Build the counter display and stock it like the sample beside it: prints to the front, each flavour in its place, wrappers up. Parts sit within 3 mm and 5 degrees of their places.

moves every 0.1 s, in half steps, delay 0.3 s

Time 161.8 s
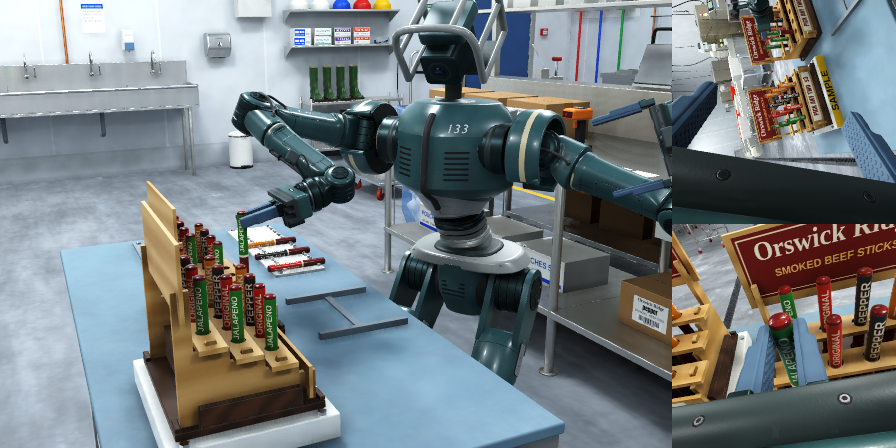C515 R453589580411524460459499591017e454544651 L607552532411534532522591465110e663585569

R498520503e503500495
R496534502e508498488
R498544499e508508484
R500554500e505524482
R500554500e504528483
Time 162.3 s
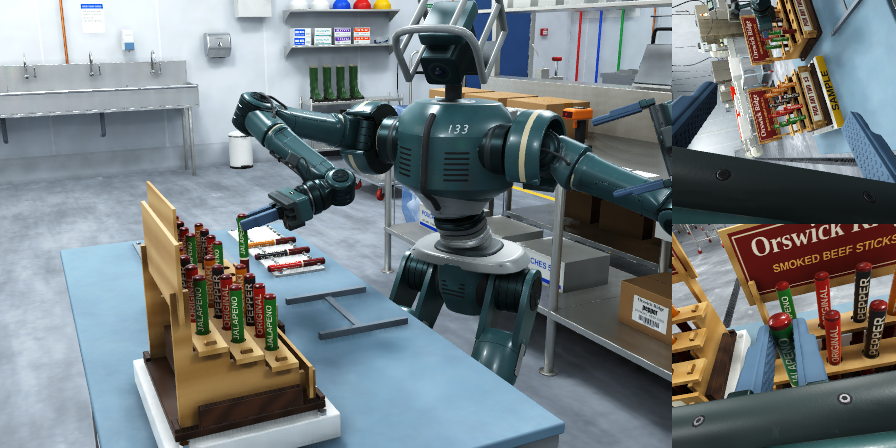C515 R453591580411524460459499591017e455545651 L607552532411534532522591465110e663584569

R500546500
R502538501
R502530501
R500522500
R500512500
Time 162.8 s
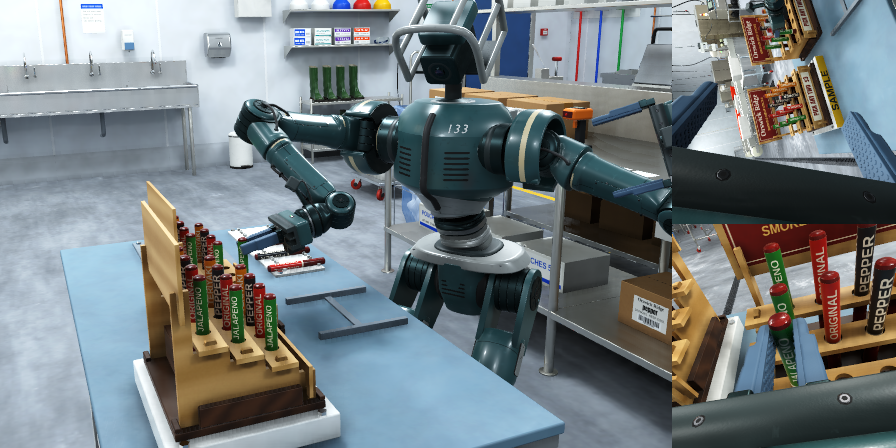C515 R453603580411524460459499591017e456549646 L607552532411534532522591465110e663585569

hold
R500502500
hold
R500502500501500498510
hold
